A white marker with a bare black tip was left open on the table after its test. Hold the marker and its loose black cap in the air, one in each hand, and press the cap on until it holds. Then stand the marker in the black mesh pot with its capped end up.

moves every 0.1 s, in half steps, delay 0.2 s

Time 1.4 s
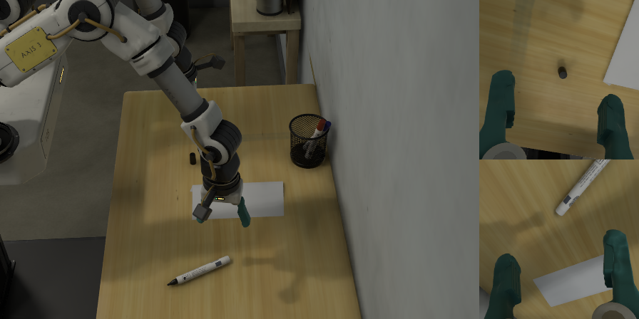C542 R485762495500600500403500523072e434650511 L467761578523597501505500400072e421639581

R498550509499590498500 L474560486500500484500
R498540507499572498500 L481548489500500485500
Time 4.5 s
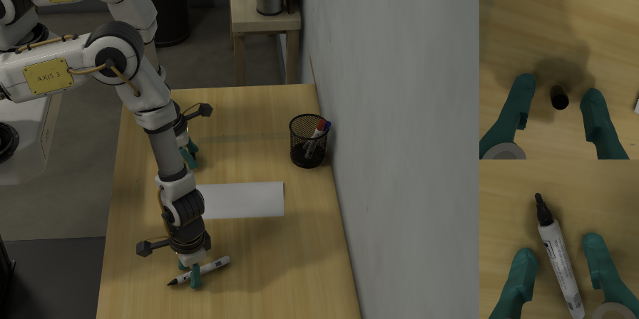C542 R467792487500600500453500588040e443668506 L465791574537593502505500400040e434665568

hold
hold
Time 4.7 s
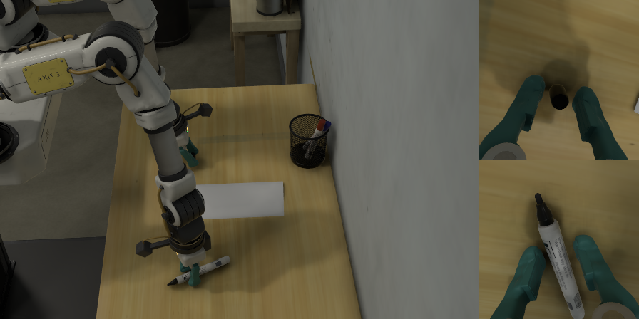C542 R467792487500600500453500588014e443668506 L465790574537593502505500400014e434665568

hold
hold
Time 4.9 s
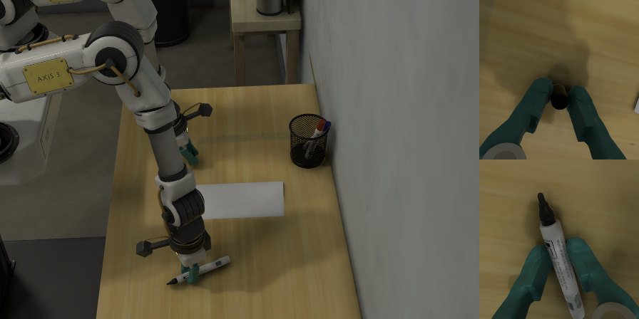C542 R467792487500600500453500588013e443668506 L465790574537593502505500400013e434665568

R499482502499484502500 L498488501
R498464507497464505500 L498478501
R497454513494432510500 L500464500496500499500
R496456517491406515500 L499456498491500498500
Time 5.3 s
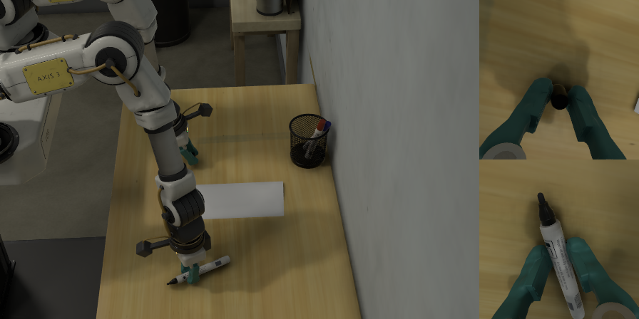C542 R467792487499600500451500587013e442668506 L465790574537593502505500400013e434665568

R498460523486388516500 L499452496486500495500
R499460527483382515500 L499450496482500494500
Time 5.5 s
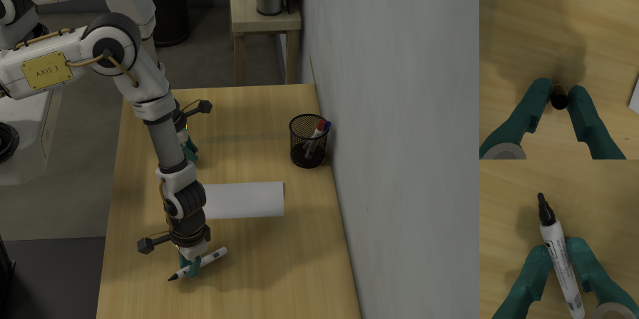C542 R467787488497600498436499577013e441664509 L465787574537593502505500400013e433662569

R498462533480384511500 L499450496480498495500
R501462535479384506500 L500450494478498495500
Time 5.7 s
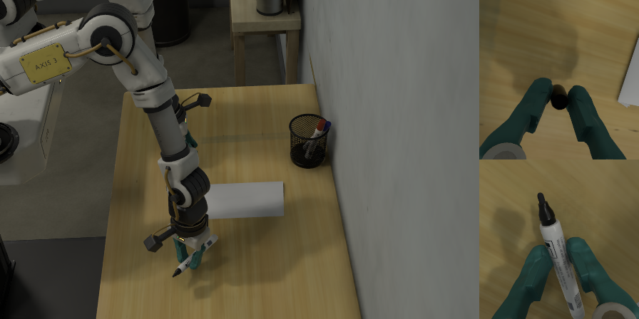C542 R467783491493599491409498541013e438661516 L465782574539592497505495400013e432655575

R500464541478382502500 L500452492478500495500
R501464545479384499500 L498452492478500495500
